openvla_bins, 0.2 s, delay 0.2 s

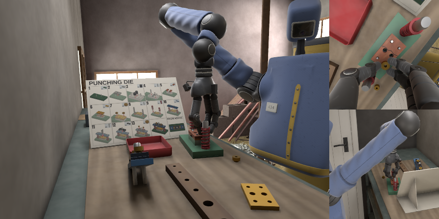R 139 64 795, 4 99 15, 72 -13 69, 14, tips 0 -19 176, 15 18 178, -15 16 178. Camera 281, -3 -99 -15

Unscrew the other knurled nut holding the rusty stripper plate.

127 128 129 130 198 139 43 128 127 128 128 129 128 128 130 128
